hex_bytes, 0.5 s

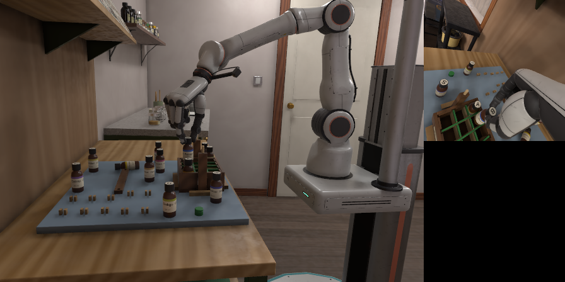R -73 190 941, 0 100 0, -70 0 -71, 8, tips 22 44 176, 23 83 178, 9 64 89, -14 61 80, -31 59 72. Base. Camera 365, 1 21 98, 100 -2 0

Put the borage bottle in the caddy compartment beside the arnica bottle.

7F77F08CC7DD7FF7FFFFF800800800800800800800800800800800800800800800800800800
